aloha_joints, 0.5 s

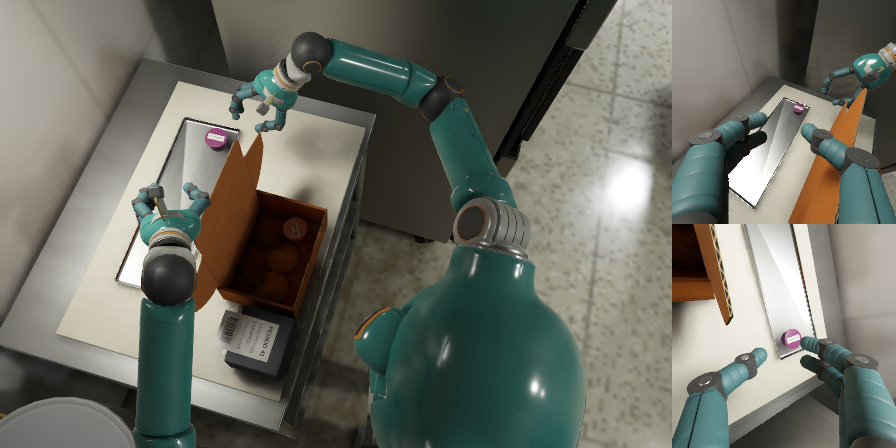R joints 47 71 -7 97 80 -84 28, 551 -378 189, 52 25 -82, 85 -13 51, 36, tips 0 -27 145, 12 26 146, -12 26 146. L joints 97 37 -49 90 76 -59 106, 563 -112 339, 47 -71 -53, -85 -53 -4, 37, tips 0 27 146, 12 -26 146, -12 -27 146. Torso joints 476. Base. Camera 173 194 1186, 12 -37 -92, -95 -32 1
[1.694, 0.652, -0.847, 1.571, 1.318, -1.025, 1.848, 0.29, 0.000, 0.027, 0.146, 0.012, -0.026, 0.146, -0.012, -0.027, 0.146, 0.813, 1.242, -0.119, 1.697, 1.392, -1.467, 0.497, 0.28, 0.000, -0.027, 0.145, 0.012, 0.026, 0.146, -0.012, 0.026, 0.146, 0.476, 0.000, 0.000, 0.000]

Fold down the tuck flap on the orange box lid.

[1.694, 0.653, -0.846, 1.573, 1.319, -1.024, 1.848, 0.29, 0.000, 0.027, 0.146, 0.012, -0.026, 0.146, -0.012, -0.026, 0.146, 0.907, 1.092, -0.075, 1.289, 1.689, -1.584, 0.620, 0.28, 0.000, -0.027, 0.145, 0.012, 0.026, 0.146, -0.012, 0.026, 0.146, 0.476, 0.000, 0.000, 0.000]
